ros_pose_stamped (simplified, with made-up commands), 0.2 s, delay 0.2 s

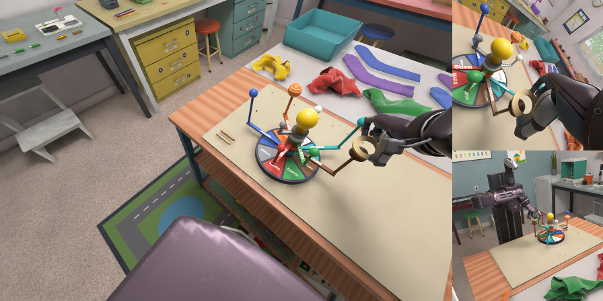R 450 -84 201, 5 -7 -100, 88 47 1, 32, tips 12 7 93, 13 67 91, 5 38 53, -9 35 47, -18 35 43. Base. Camera 106 39 510, 43 32 -85, 59 -80 0
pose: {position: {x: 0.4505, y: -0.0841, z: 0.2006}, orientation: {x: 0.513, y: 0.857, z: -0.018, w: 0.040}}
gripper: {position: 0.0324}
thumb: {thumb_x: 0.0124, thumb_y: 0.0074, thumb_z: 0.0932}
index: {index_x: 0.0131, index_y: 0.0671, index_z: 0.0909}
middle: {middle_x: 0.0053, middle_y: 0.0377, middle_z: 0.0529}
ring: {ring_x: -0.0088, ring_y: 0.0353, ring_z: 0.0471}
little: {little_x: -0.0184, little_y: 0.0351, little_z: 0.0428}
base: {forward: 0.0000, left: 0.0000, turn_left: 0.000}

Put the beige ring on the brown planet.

pose: {position: {x: 0.4505, y: -0.0836, z: 0.1985}, orientation: {x: 0.512, y: 0.858, z: -0.029, w: 0.012}}
gripper: {position: 0.0174}
thumb: {thumb_x: 0.0127, thumb_y: 0.0182, thumb_z: 0.0912}
index: {index_x: 0.0138, index_y: 0.0591, index_z: 0.0889}
ring: {ring_x: -0.0090, ring_y: 0.0354, ring_z: 0.0470}
little: {little_x: -0.0181, little_y: 0.0351, little_z: 0.0428}
